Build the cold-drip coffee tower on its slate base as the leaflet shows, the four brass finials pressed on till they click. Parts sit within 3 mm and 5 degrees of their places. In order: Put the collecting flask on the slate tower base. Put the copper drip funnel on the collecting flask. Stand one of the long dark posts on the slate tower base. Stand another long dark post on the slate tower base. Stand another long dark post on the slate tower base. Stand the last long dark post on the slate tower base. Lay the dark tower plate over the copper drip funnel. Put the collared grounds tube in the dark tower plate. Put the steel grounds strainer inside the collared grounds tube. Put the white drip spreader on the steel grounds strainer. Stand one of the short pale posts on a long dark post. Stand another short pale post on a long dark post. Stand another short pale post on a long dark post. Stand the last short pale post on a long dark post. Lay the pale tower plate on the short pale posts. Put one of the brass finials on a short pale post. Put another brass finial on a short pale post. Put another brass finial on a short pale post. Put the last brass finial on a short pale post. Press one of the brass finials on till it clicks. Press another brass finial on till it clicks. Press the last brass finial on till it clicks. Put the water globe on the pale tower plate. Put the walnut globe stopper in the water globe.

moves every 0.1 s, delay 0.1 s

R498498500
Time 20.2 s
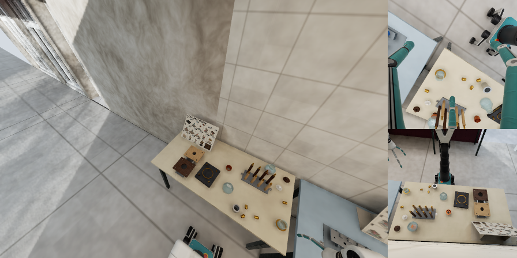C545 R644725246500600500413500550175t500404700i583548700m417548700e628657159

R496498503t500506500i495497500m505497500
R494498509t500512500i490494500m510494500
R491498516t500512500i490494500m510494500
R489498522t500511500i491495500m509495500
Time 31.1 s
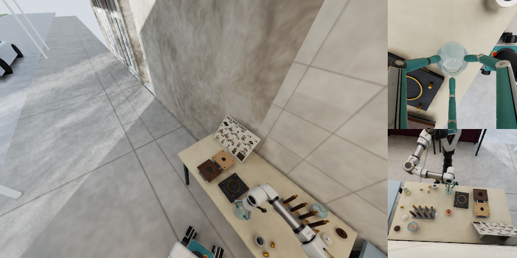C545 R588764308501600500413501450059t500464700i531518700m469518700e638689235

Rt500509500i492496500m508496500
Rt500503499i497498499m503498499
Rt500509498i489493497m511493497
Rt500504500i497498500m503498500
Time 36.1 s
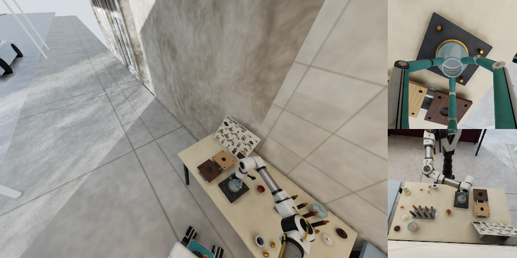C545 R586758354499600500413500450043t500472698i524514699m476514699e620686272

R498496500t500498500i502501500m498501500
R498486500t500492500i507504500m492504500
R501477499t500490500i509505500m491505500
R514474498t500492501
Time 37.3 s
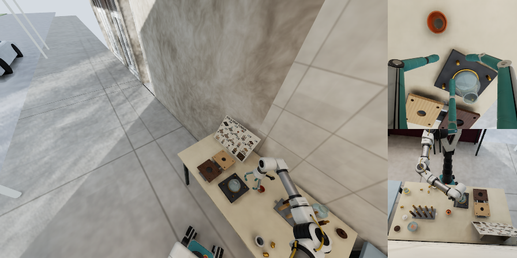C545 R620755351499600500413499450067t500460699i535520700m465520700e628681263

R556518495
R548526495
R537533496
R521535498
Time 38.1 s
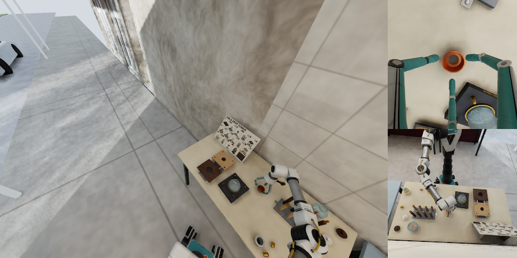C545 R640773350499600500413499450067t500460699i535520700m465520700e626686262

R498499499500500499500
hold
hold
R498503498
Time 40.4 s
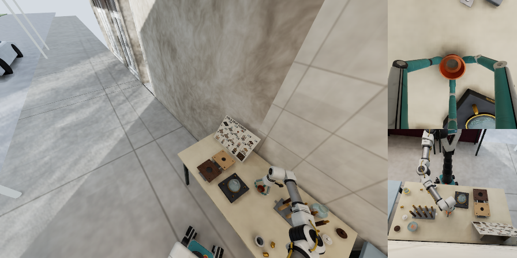C545 R640779349501600500413500450048t500470699i526515699m474515699e626689262

R498471500
R497454500
R494442500
R482440500
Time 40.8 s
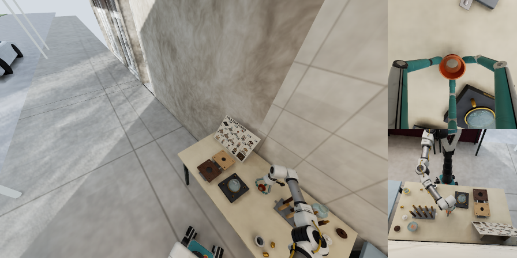C545 R640769349501600500413501450048t500469699i526515699m474515699e628684260

R467445502
R451457504
R442467505
R436476505
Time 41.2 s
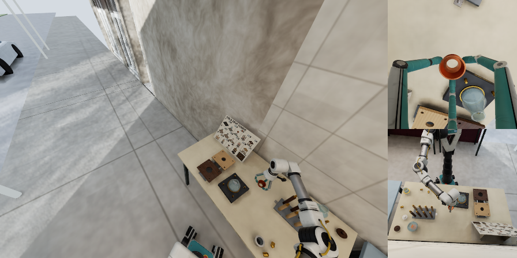C545 R628751350501600500413501450048t500469699i526515699m474515699e630678261

R433482505
R432485505
R432486506
R433487505
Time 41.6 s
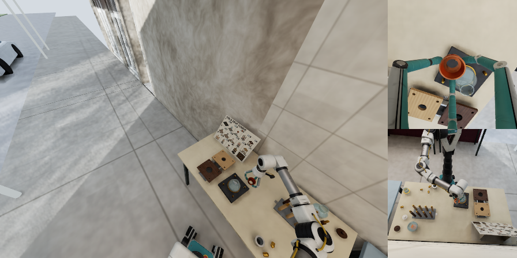C545 R606746352501600500413501450048t500469699i526515699m474515699e626678267

R436491505
R452501503
R470511502500500501500
R487512501
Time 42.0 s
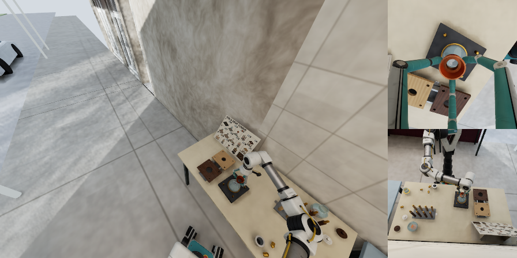C545 R587744353501600500413501450048t500469699i526515699m474515699e621680273

hold
R498501499
hold
Rm515492496
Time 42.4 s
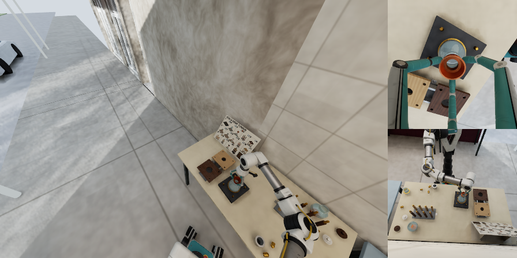C545 R585747353500600500413500450048t500469699i526515699m474515699e621681272

R499498500
R500499500
R500500500
R500502500500500499500
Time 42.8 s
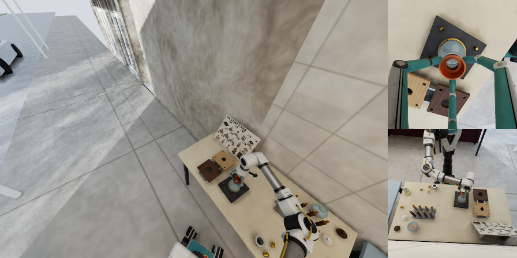C545 R585747354500600500413500450048t500470699i526515699m474515699e621681272

R499504500
R499505500
R498505500
R499505500
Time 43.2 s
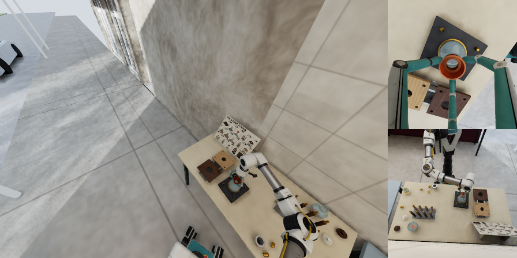C545 R585750354501600500413501450048t500470699i526515699m474515699e621682272

R498505499
R499506499
R498506499
R499506499
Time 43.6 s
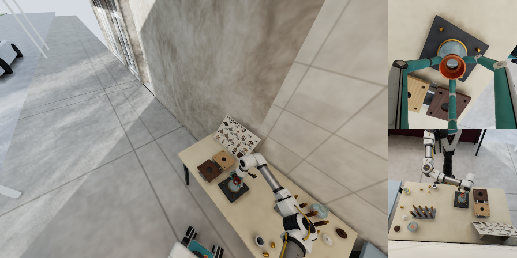C545 R585752354501600500413501450048t500470699i526515699m474515699e621683272

R498505500
R499504500
hold
hold
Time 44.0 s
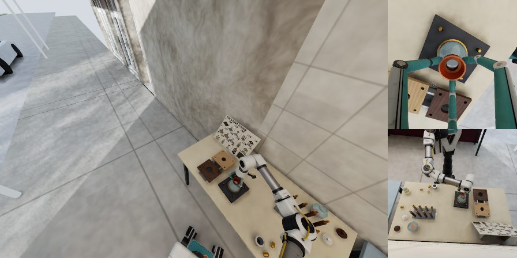C545 R585754354501600500413501450046t500470699i525515699m475515698e620684272

hold
R499498500
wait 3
Rt500507498i488494496m511493497
Rt500503499i495497499m505497499
Rt500499500i501500500m500501500
Ri501501500m499501500
Rt500499500i501501500m499501500
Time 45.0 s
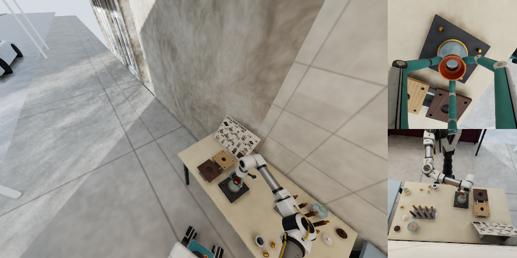C545 R586754354501600500413501450048t500469699i526515699m474515699e620683272

Rt500498500i502501500m498501500
Rt500495500i504502500m496502500
Rt500490500i509505500m491505500
Rt500492501m492504501
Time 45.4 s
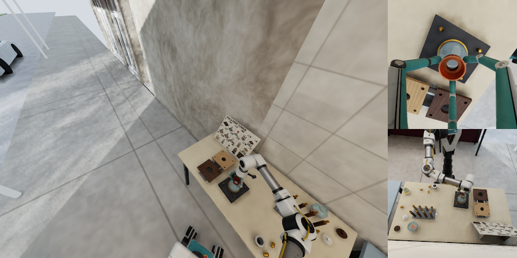C545 R586754354501600500413501450060t500463699i531518699m469518699e620683272

Rt500495501i506503501m494503501
hold
hold
R498497499
R498489499
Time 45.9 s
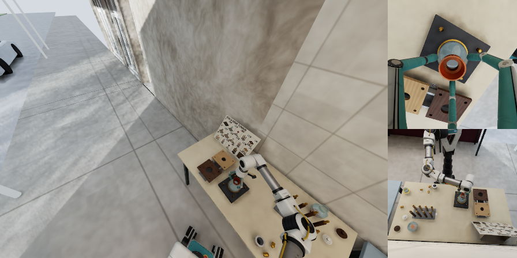C545 R585754354501600500413501450072t500458700i537521700m464521700e620683272

R499479499
R504465498
R511456495
R527457490
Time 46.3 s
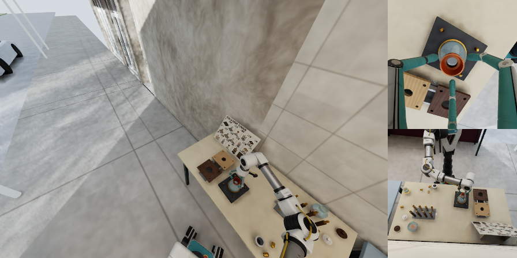C545 R587744353501600500413501450072t500458700i537521700m464521700e622679272

R543467484
R555479480
R561486479
R562489479
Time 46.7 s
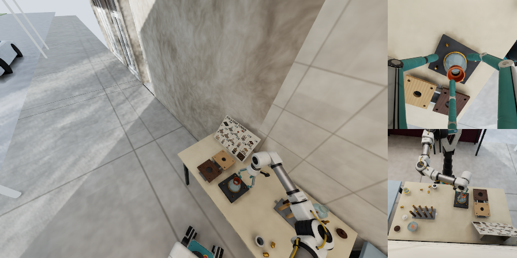C545 R604735348501600500413501450072t500458700i537521700m464521700e630674263

R562490479500500500500
R561491478
R561491478
R562491478
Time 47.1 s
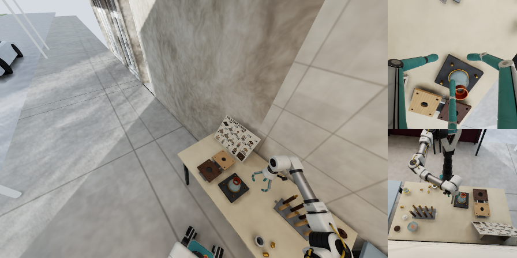C545 R626733341500600500413500450072t500458700i537521700m464521700e636672253

R562491479500500500500
R561492479
R561491479
R561491478
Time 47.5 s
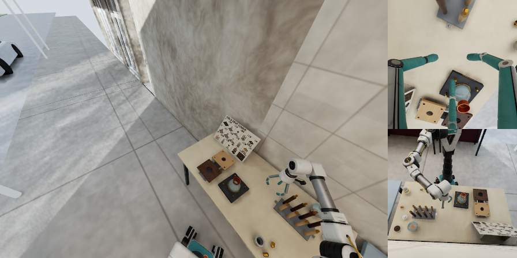C545 R648730334500600500413500450072t500458700i537521700m464521700e639669245

R562491478
R561493478
R559494479
R547501483
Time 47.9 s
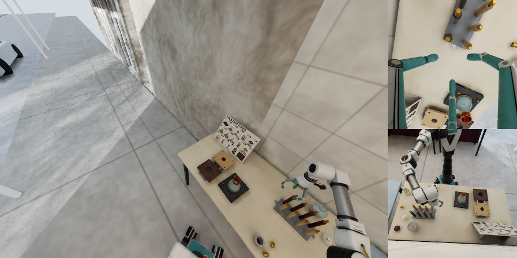C545 R669728327499600500413499450072t500458700i537521700m464521700e640666242

R530510489
R513512494
R504508498
hold
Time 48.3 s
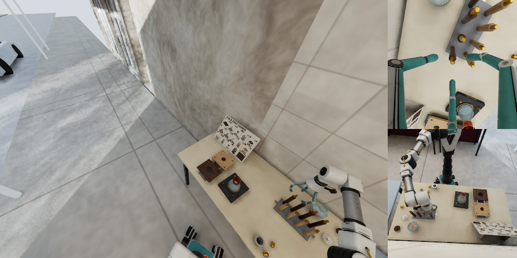C545 R677732324500600500413500450072t500458700i537521700m464521700e640666242

hold
hold
R497505500t500505500i496498500m504498500
R496513500t500510500i491495500m509495500
R496517499t500512500i489494500m510494500
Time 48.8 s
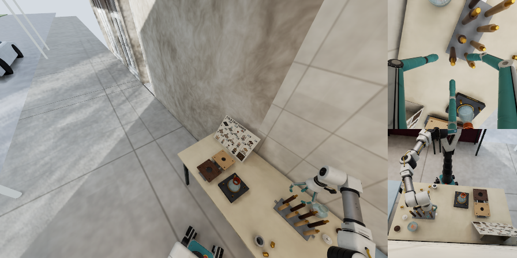C545 R678733324500600500413500450067t500461700i535520700m466520700e640667242

R497516499t500512500i489494500m511494500
R498515499t500504499i495497499m505497499
R498514500t500515496i482489494m518489494
R498514500t500503500i497498500m503498500
